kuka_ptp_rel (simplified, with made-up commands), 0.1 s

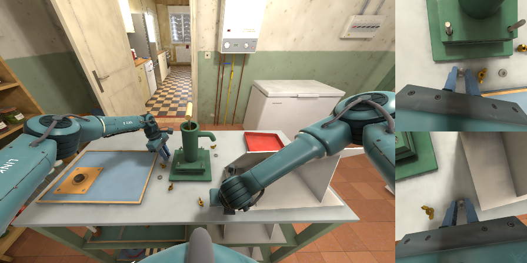R joints 99 21 -130 127 -128 64 -61, 360 -89 21, 35 -1 -94, -1 -100 0, 19. L joints 88 22 -120 50 -48 65 88, 581 167 23, -11 -33 -94, -96 29 1, 19. Torso joints 441. Base. Camera 116 2 524, 80 1 -59, 2 -100 0

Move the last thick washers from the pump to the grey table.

R: PTP_REL {A1 -0.83, A2 0.21, A3 0.12, A4 -0.30, A5 -0.64, A6 0.25, A7 -0.14}
R: GRIP(9.6)
L: PTP_REL {A1 -0.34, A2 -0.21, A3 -0.01, A4 -0.23, A5 -0.02, A6 -0.25, A7 -0.06}
L: GRIP(9.6)
SET_torso({t1 1.4})
